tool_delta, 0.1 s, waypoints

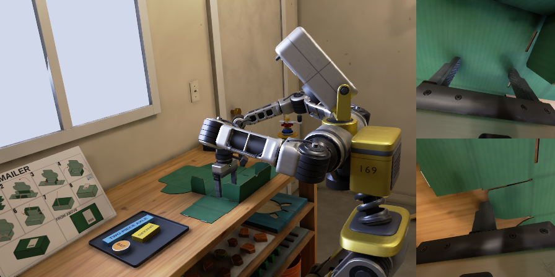R 106 607 1558, 1 100 0, -62 1 -79, 0. L 18 607 1297, 0 100 0, -62 0 -79, 94. Base. Camera 622, -3 29 96, 100 10 0

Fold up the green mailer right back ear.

R498512474499501500500 L501500521500501500501 B500500500
